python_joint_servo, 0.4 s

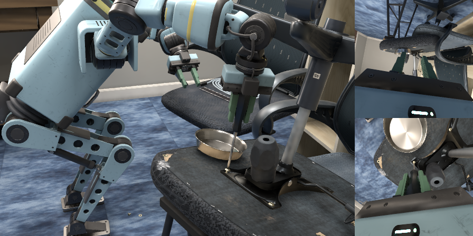R joints 42 127 -30 64 138 -89 65, 370 -717 813, -9 7 -99, 97 -23 -10, 26. L joints 120 6 -84 111 57 -42 25, 419 -226 707, 4 -87 -50, 100 5 0, 40. Torso joints 121. Camera -22 -1484 1227, 27 86 -44, 96 -29 1
right.servo_j([0.726, 2.220, -0.522, 1.122, 2.402, -1.560, 1.138])
right.gripper.move(0.026)
left.servo_j([2.093, 0.103, -1.473, 1.935, 0.992, -0.727, 0.429])
left.gripper.move(0.040)
torso.move(0.121)

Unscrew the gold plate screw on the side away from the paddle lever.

right.servo_j([0.786, 2.133, -0.426, 1.119, 2.242, -1.651, 0.335])
right.gripper.move(0.000)
left.servo_j([2.091, 0.102, -1.474, 1.933, 0.991, -0.726, 0.428])
